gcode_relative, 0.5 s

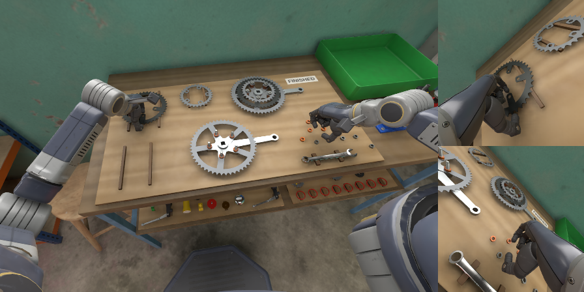R 441 -381 38, 0 0 -100, 97 25 0, 14, tips 18 26 107, 17 68 108, 6 43 74, -10 40 66, -21 39 59. L 603 182 11, 0 1 -100, -100 2 0, 35, tips 15 -12 111, 15 -81 112, 6 -44 74, -10 -41 66, -21 -39 60. Base. Camera 103 -12 541, 55 -8 -83, -15 -99 0

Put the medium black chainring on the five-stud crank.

T1 G91 G1 X0.0 Y0.0 Z0.0 A0.0 B0.0 C0.0 S14.2
T2 G91 G1 X-0.1 Y-0.2 Z-0.6 A0.0 B0.0 C0.0 S29.4
T2 M100 (thumb) 1.1 -3.7 -3.9
T2 M100 (index) 1.6 6.1 -5.2
